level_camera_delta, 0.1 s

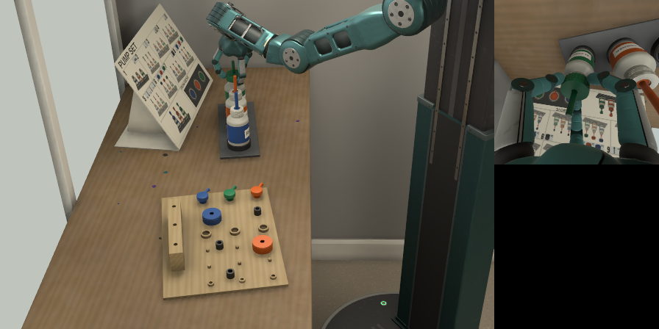R -83 963 1883, -11 98 18, -63 7 -78, 43, tips 0 -31 151, 25 14 152, -26 15 152. Base. Camera 1094, -3 56 83, 100 5 0

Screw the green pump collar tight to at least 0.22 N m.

R501501501500459500501t500500500i500500500m499500500 B500500500
